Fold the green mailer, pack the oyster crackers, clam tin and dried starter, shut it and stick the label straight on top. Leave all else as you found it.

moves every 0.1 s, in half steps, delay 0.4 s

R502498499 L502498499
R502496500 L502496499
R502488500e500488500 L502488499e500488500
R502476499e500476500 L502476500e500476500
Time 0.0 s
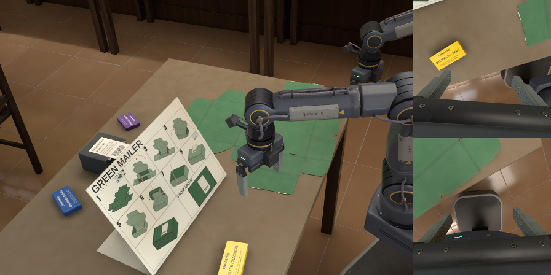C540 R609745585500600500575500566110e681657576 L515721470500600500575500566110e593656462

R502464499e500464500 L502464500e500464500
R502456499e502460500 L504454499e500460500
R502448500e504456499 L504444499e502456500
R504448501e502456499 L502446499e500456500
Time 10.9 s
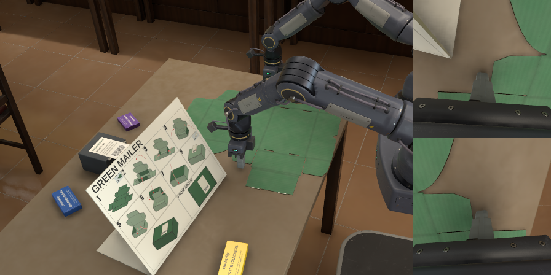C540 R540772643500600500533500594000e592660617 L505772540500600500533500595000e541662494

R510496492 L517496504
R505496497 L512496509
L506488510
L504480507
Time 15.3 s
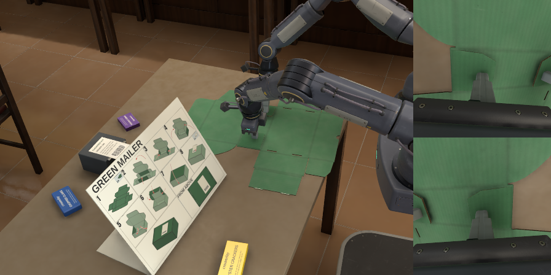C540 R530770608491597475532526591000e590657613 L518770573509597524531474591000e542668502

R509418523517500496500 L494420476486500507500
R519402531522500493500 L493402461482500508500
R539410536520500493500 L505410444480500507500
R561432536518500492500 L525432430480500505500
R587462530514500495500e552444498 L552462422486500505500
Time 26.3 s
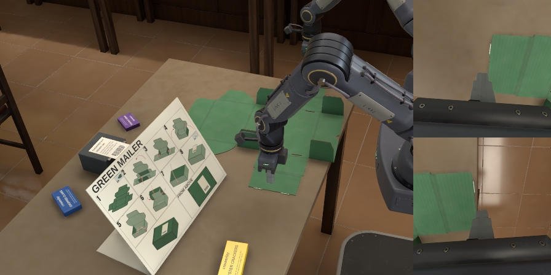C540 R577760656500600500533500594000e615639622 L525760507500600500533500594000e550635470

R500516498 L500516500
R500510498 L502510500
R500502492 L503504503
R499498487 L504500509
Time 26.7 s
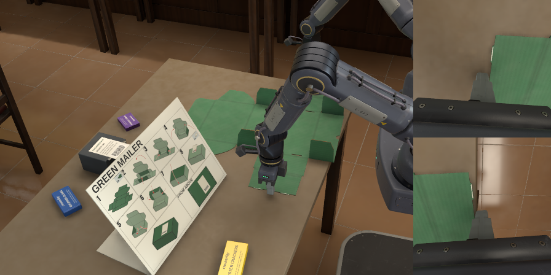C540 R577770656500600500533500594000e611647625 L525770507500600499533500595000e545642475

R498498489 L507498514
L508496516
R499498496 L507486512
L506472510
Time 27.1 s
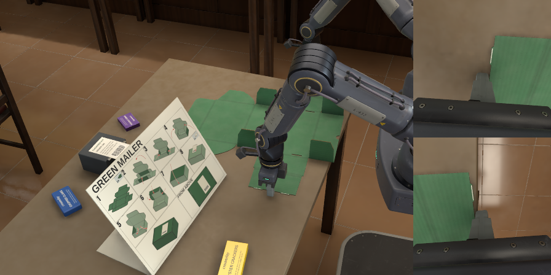C540 R577772655500600500533500594000e611649626 L525772508500600499533501595000e544644477

L504462509
L505460514
L509458521
L513454530e514478493
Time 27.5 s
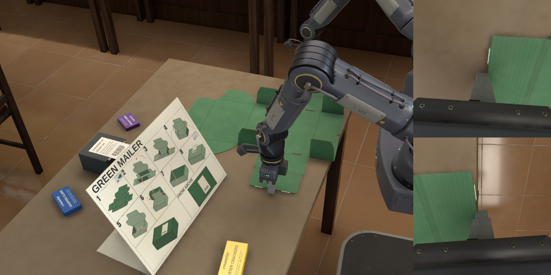C540 R577772655500600501533499594000e610649625 L526771510500600499532501595000e545644479

L517454541
L520460552
L525470568
L529482577
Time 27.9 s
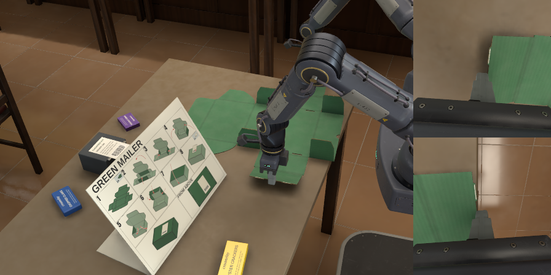C540 R577772655500600502533498594000e610648625 L527762512500600498532502595000e548638477

L529502575
L528514573
L526532564
L520544552
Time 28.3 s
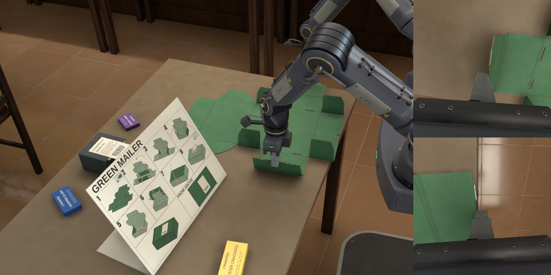C540 R577772655500600501533499594000e610648625 L531754523500600499533501595000e552634479

L514554536
L507556520
R498498491 L505552505
R498496489 L502542499
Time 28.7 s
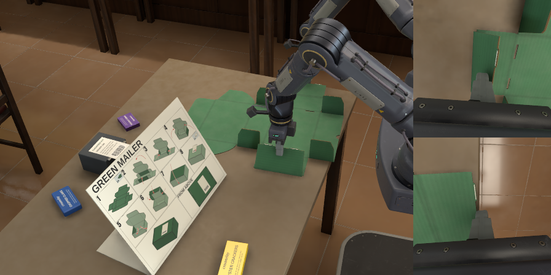C540 R576772655500600501533499594000e610648625 L536759537500600499533501595000e553637491

R498484489 L499524496
R500472492
R498464489
R495460486
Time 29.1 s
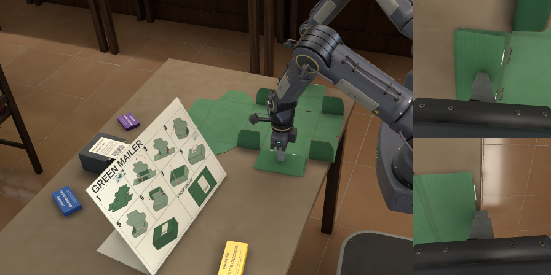C540 R576772654500600500533500595000e610648625 L537770542500600499533501595000e551645500

R493454478
R490452467
R484454455
R481460444
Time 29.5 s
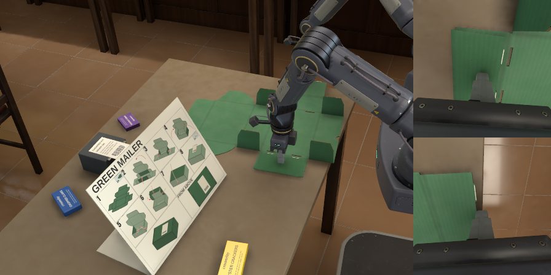C540 R576767653500600501533499594000e611645623 L537771542500600499533501594000e550647500

R477470433
R474484422
R472500419
R475512424
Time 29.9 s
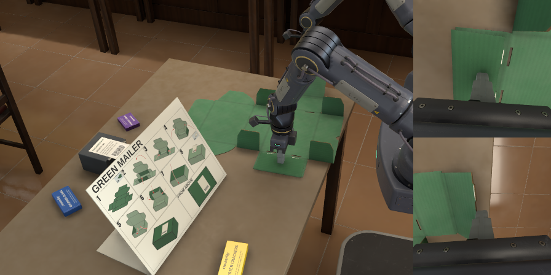C540 R574757647500600502533499594000e612637618 L537771541500600499533501595000e550647500

R479530433
R483546444
R487554460
R494558476
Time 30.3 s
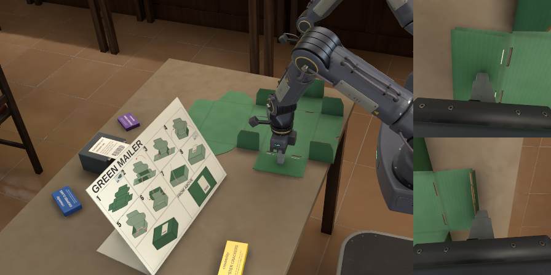C540 R568755632500600501533499594000e609632611 L537771541500600499533501595000e550647500

R498550491
R502540500
R503522503
R503508503
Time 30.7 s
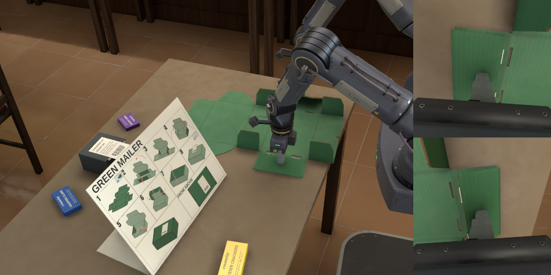C540 R565765622500600500533500594000e601636608 L537771541500600499533501595000e550647500

hold
R504502507 L501502494
R510484525 L494484476
R518466544 L488468458
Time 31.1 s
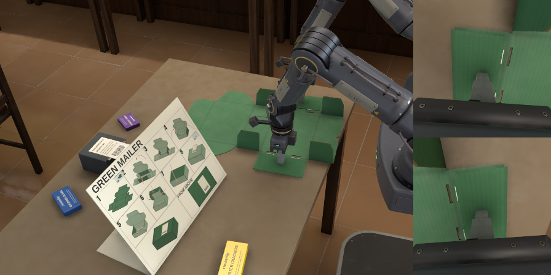C540 R565771621500600500533500594000e597641609 L537771541500600500533500595000e550647500

R514468534 L490470465e495478460
R507484514 L498486483
hold
hold
R512504528 L491504469
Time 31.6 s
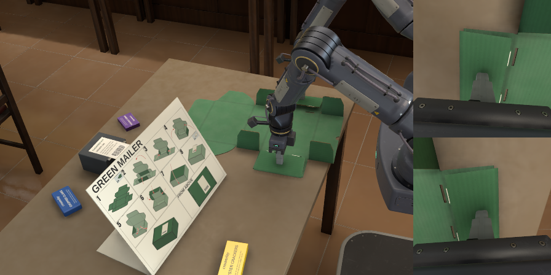C540 R566768626500600500533500594000e600640611 L535768538500600500533500595000e550644496

R520508554 L481508444
R520518552 L481518444
R511524530 L490524467
R504522509 L499524485
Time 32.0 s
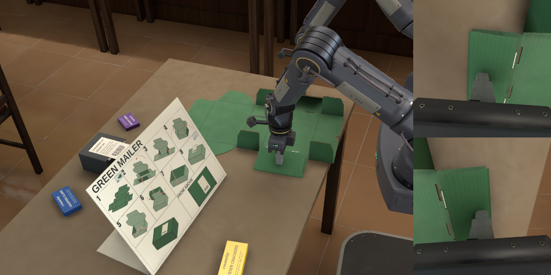C540 R567766628500600500533500594000e602639611 L535766536500600500533500594000e550643494

R500518498 L502518499
R498508489 L504508509
R498498483 L507500514
R497488485 L505490512
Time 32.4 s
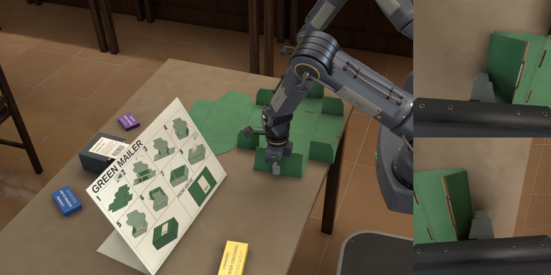C540 R570770637500600500533500594000e604643617 L532770526500600500533500594000e547644489

R498480491 L505480505
R498474491 L503474505
R498470489 L504470507
R497466487 L505466512
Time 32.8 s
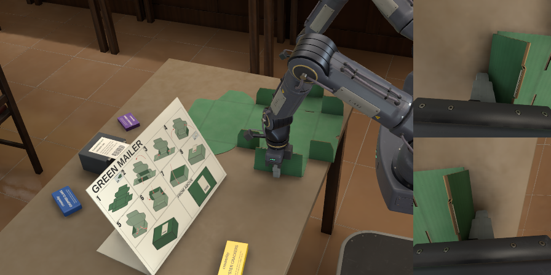C540 R570772635500600500533500594000e603644617 L532772528500600499533501595000e547646491

R496462483 L506462516
R493460478e515474489 L509458521
R492458473 L510456525
R490458467 L513458530
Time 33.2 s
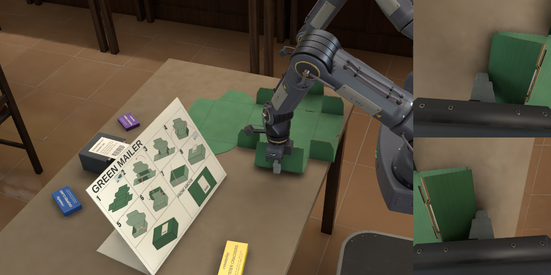C540 R570768635500600501533499594000e604641615 L532768528500600499532501595000e549643490

R489462462 L512462534
R488466458 L515466539
R486472455 L516472543
R487478454 L516478543
